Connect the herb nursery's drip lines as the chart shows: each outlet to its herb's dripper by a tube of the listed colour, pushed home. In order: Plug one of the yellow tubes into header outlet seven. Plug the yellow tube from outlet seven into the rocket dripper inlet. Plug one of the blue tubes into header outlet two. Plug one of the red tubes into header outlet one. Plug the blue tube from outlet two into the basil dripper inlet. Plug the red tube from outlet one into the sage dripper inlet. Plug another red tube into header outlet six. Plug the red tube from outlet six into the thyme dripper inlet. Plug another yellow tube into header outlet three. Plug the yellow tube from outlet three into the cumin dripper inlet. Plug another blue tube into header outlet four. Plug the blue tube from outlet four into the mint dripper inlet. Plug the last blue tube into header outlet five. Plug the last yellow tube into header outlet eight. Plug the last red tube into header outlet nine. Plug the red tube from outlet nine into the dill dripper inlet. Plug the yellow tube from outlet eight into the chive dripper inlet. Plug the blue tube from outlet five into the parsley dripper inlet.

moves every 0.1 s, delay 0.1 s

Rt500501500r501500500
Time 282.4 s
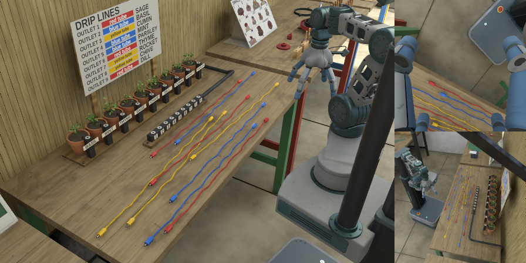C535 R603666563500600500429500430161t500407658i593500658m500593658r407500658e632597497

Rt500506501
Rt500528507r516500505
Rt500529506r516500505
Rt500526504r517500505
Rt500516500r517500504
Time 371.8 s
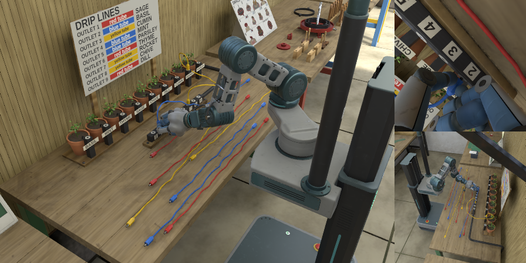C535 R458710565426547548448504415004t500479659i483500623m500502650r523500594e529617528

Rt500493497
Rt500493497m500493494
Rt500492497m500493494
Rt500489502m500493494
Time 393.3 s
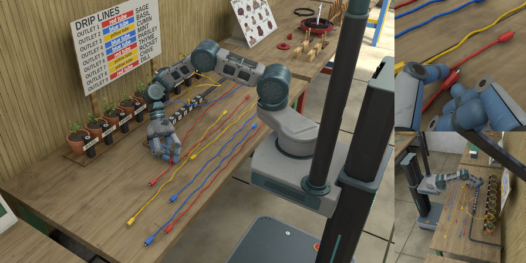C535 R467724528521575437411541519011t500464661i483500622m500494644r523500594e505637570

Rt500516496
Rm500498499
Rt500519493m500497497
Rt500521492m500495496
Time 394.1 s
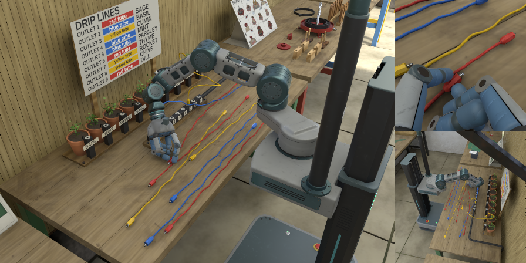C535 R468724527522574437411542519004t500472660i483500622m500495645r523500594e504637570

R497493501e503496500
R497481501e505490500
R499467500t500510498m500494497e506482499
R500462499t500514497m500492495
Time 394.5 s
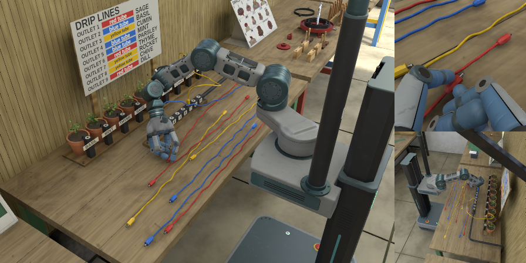C535 R467720528521575437411541519004t500476659i483500623m500498646r523500594e506635570

R501475499m500491494
R500491500t500517494m500490492
Rt500521490
R500500500
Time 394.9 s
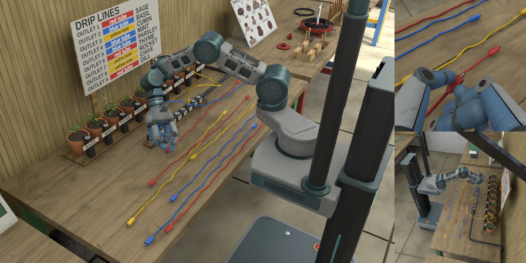C535 R467710527520575437411540520004t500477661i483500623m500500648r523500594e507628569

hold
hold
hold
R500502500
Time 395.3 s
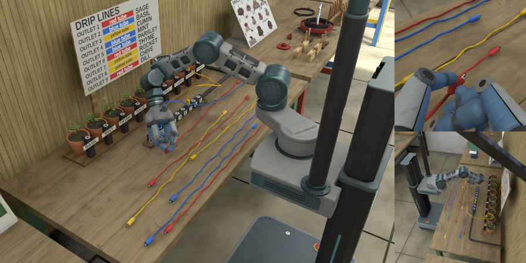C535 R467710527520575437411541520004t500480660i483500623m500502649r523500594e507629569

R500509500
R500517501
R500521501
R500522500
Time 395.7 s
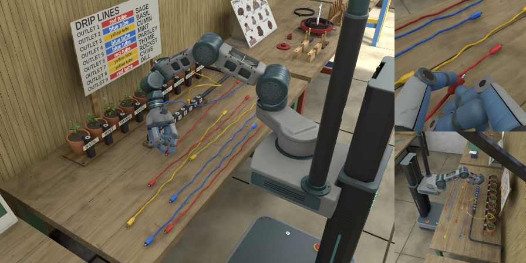C535 R467713528521575437411541519004t500480659i483500623m500502649r523500594e507631569

R500522500500500500500
R500521501
R500513501
hold
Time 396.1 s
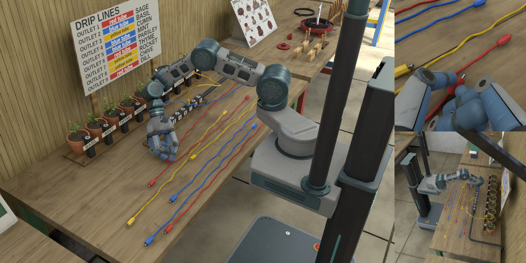C535 R467722528521575437411541519004t500480660i483500623m500502649r523500594e505636570

R501505501t500505496
Rt500506495
hold
Rt500514493
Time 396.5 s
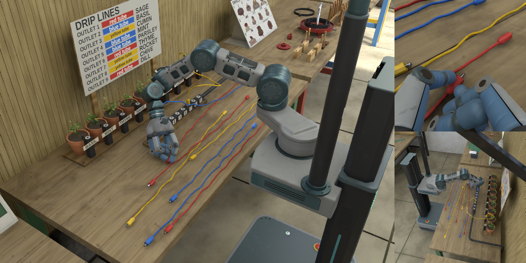C535 R466723527521575437411541519004t500476659i483500623m500499647r523500594e505636570

Rt500493497m500501500
hold
Rt500493498
Rt500491498m500501501
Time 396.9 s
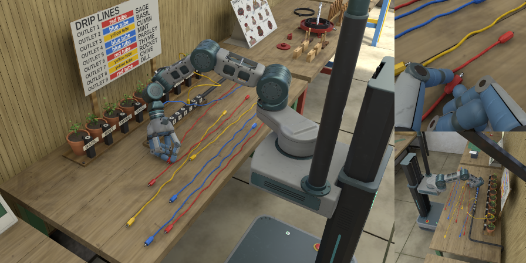C535 R467724528521575437411541519008t500471657i483500623m500498645r523500594e505637570

Rt500486501
Rt500487502
Rt500492503
hold
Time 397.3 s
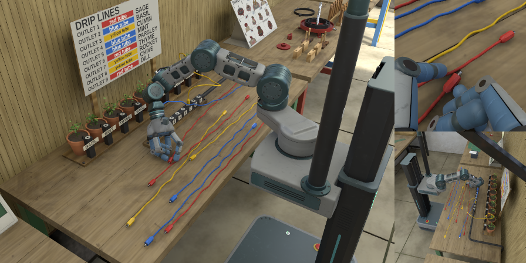C535 R467724528521575437411541519022t500457657i483500623m500499646r523500594e505637570

hold
hold
hold
hold
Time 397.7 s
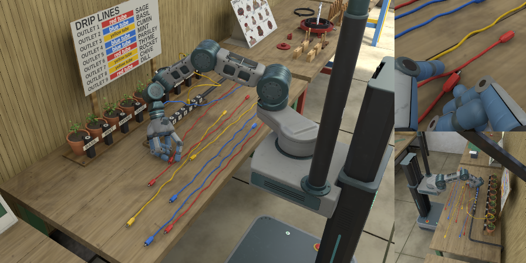C535 R467724528521575437411541519025t500455658i483500623m500499646r523500594e505637570

R500487502
R501475505500501500500
R505475514500502500500t500502500
R509484525500503500500t500503499e514492515
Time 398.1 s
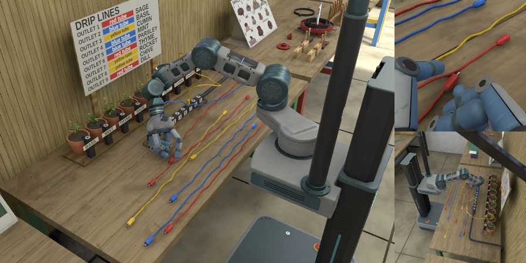C535 R467719529520575437411541520026t500455658i483500623m500499646r523500594e506633570

R511490531499503500500t500503499e515499520
R510492529500503500500t500503499
R506496518
R502499506500501499500
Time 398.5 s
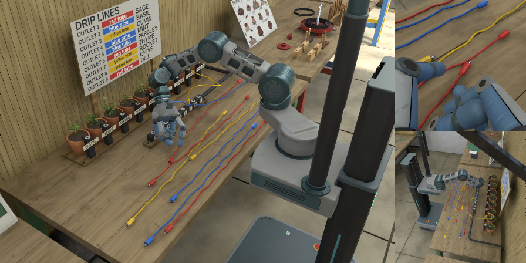C535 R471713540517575436412540524022t500458658i483500623m500499646r523500594e512630577

hold
hold
hold
hold
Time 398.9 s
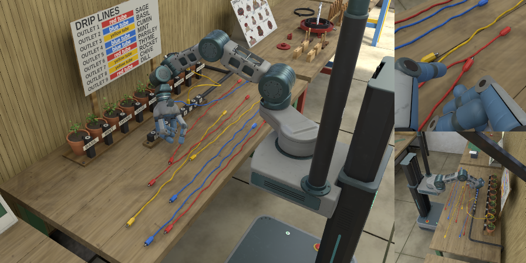C535 R471713541517575436412541525021t500459657i483500623m500499646r523500594e513630578

hold
Rm500494497
hold
hold
hold
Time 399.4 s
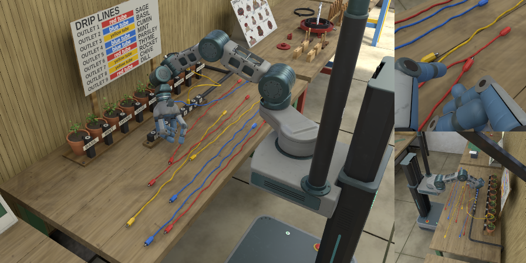C535 R471713541517575436412541525017t500459657i483500622m500495645r523500594e513630578

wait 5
R495506487500498501500
R490513474500496501500
R488517468500495500500
R489517472500496500500
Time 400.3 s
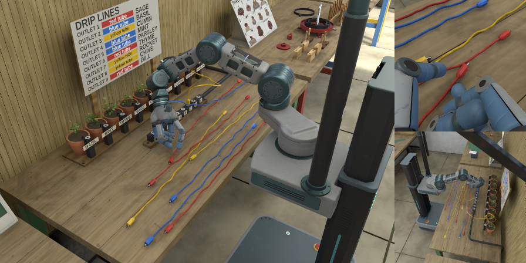C535 R469716535519575437411541521017t500459657i483500622m500495645r523500594e510632575

R493518483500498501500
R497519492
R499513499
R500505500500500500500
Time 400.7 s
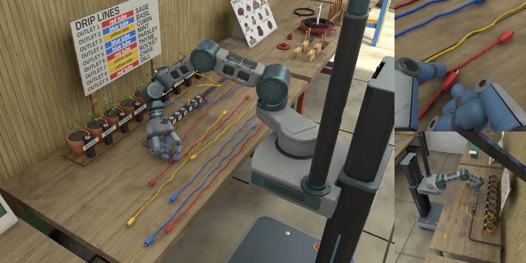C535 R466724528521575437411541519017t500459657i483500622m500495645r523500594e505637570

R500500500
Rm500496497
Rm500495495
Rm500493494
Rm500496496
R500493501m500498498
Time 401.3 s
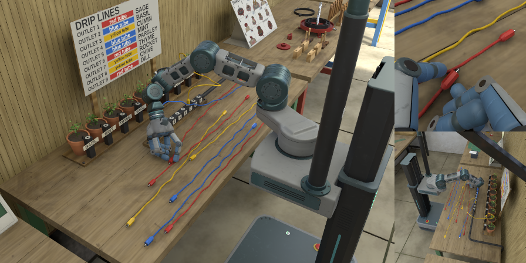C535 R466725528521575437410541518016t500459657i483500622m500494644r523500594e504638570

R500480503m500499499
R502474510
R505479520
R506486528m500498499
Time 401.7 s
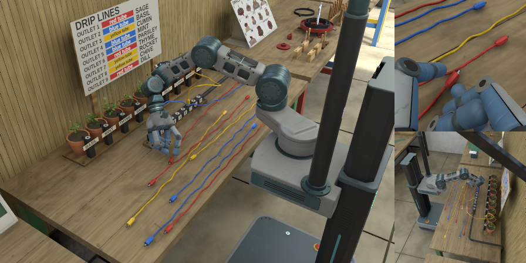C535 R467717531521575437410540519017t500459657i483500622m500495644r523500594e506633571

R506489531
R506493524
R503497511
hold
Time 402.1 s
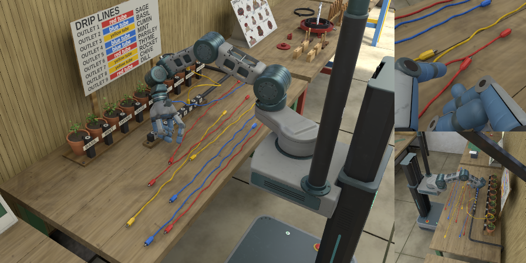C535 R469713542520575437410540519017t500459657i483500622m500495645r523500594e508632577

hold
hold
hold
R498507487
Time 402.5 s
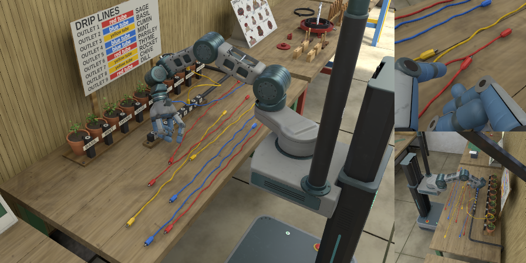C535 R469713542521575437410540519017t500459657i483500622m500495645r523500594e508632577

R495514473
R493517468
R494517471
R496519482500501500500
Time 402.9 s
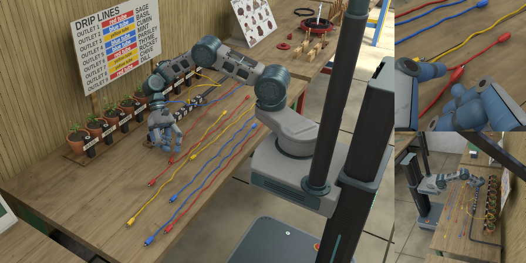C535 R467718532521575437411541518017t500459657i483500622m500495645r523500594e506633572

R499519492
R499512498
R500505500
Rm500498498
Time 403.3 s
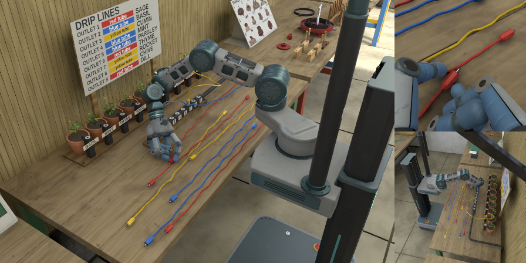C535 R466725528521575437411541519017t500459657i483500622m500494644r523500594e504637570

Rm500497497
Rm500496496
Rm500495496
Rm500494496
R500493501m500493495
R501480503
R502474509m500496497
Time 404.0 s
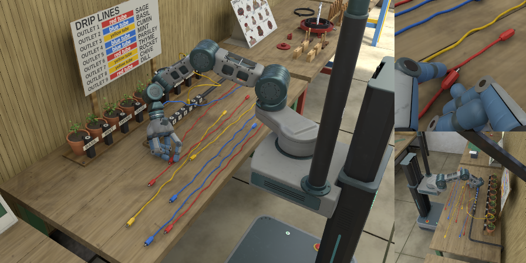C535 R466724528521575437411541519016t500459657i483500622m500494644r523500594e504636570

R505479519m500498498
R506486528m500499499
R507489531
R505492524
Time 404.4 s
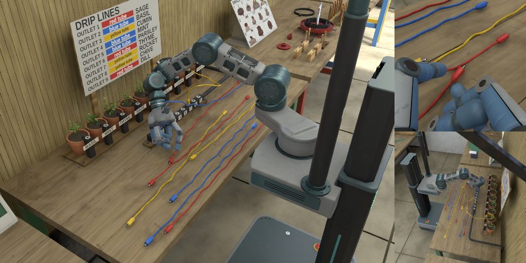C535 R468715536520575437411541519017t500459657i483500622m500495644r523500594e507631573

R503496511
hold
R500500500
hold
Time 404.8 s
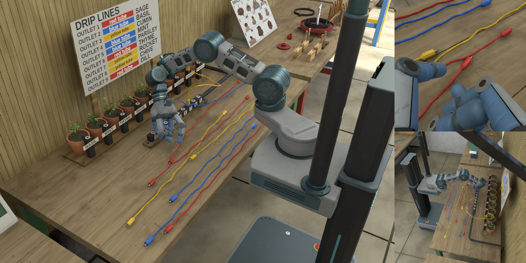C535 R469713542521575437411541519017t500459657i483500622m500495645r523500594e508631577

R500500500
hold
R499501497
R497507487
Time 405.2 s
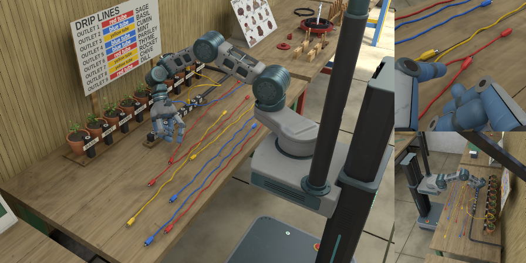C535 R469713542521575437411541519017t500459657i483500622m500495645r523500594e508631577

R494512474
R493516468501501500500
R493517471e495507485
R496519482
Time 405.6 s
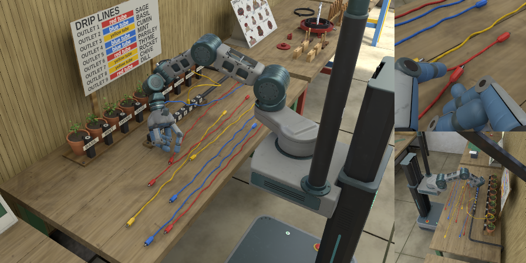C535 R467718531521575437411541520017t500459657i483500622m500495645r523500594e506632572

R498519493
R500513498
hold
hold
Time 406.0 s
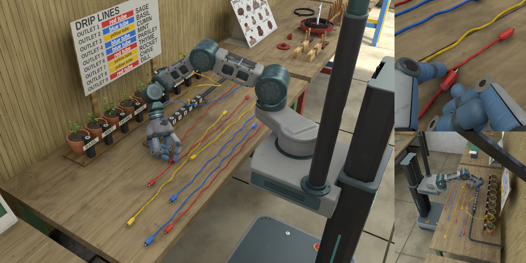C535 R466725528520575437411541520017t500459657i483500622m500494644r523500594e504636570

Rt500511500m500499500
Rt500507503m500497498
Rt500507503m500496497
Rt500510501m500495496
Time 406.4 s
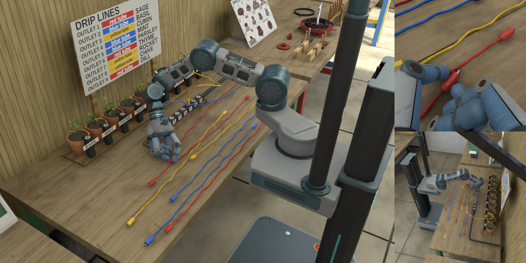C535 R466724528520575437411541520011t500465659i483500622m500495645r523500594e504636570

Rt500513499m500497498
Rt500515497m500498498
Rt500517496
Rt500519494m500496496
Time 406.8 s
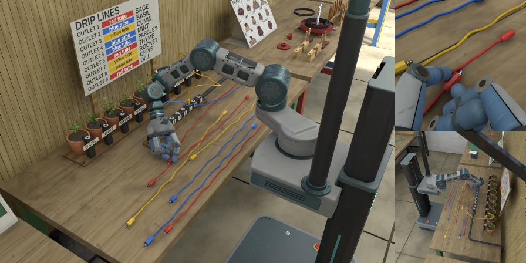C535 R467724528521575437411541520007t500469661i483500622m500495645r523500594e504636570

Rt500520492m500494494
Rt500522491m500492493
Rt500522491m500490492
Rt500522490m500491492
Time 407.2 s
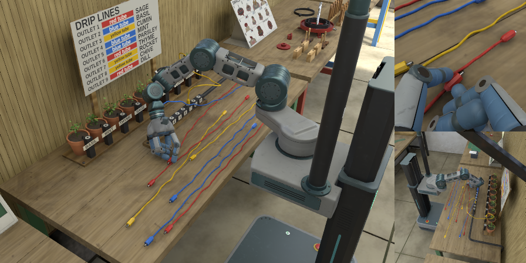C535 R467724528521575437411542519005t500472660i483500622m500496645r523500594e504636570

hold
R497498500
R497487500
R498474500
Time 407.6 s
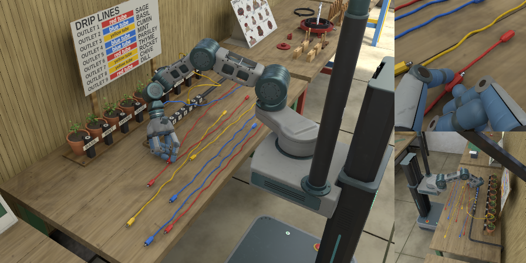C535 R466723528521575437411542520004t500475659i483500623m500498646r523500594e504635570

R500462500t500512497m500492496
R500466500t500513497m500492496
R500483500
R500496500t500516495m500490493
